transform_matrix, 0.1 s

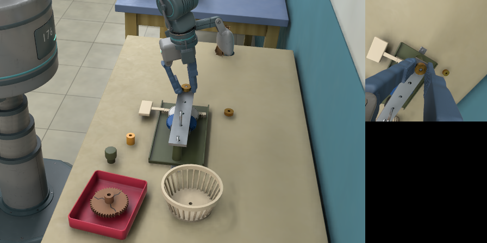R 582 -101 79, 18 6 -98, 93 31 19, 24. Camera 656 -1173 771, -7 80 -60, 99 12 5
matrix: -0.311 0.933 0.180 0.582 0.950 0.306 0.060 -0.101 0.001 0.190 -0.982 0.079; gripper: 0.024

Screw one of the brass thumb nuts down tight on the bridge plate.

matrix: -0.037 0.981 0.188 0.584 0.999 0.036 0.008 -0.104 0.001 0.189 -0.982 0.078; gripper: 0.000
